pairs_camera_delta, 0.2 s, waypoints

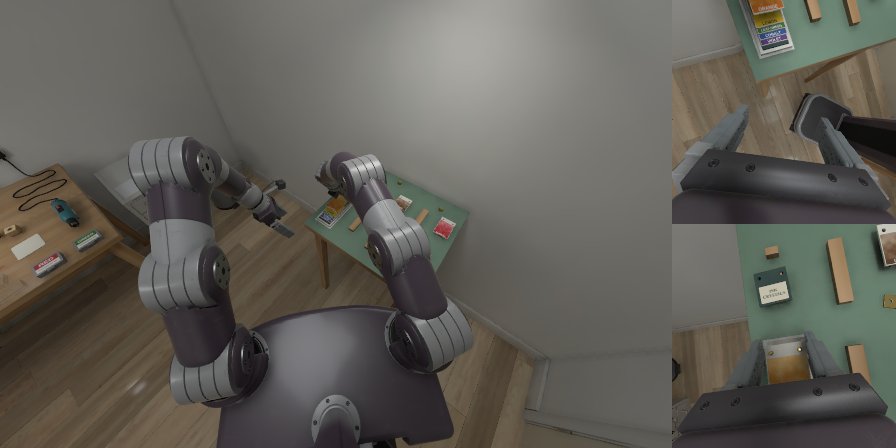R 38 -130 940, 31 16 94, 79 50 -35, 57. L -176 -4 788, 43 44 79, 38 70 -60, 94. Base. Camera 761, 0 -56 -83

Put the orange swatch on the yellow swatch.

R: position x=+1 y=+2 z=+3 grip=-10 | L: position x=+0 y=+0 z=+0 rotation rx=+0.0 ry=-0.1 rz=+0.1 | base forward=+0 left=+0 turn_left=+0.0
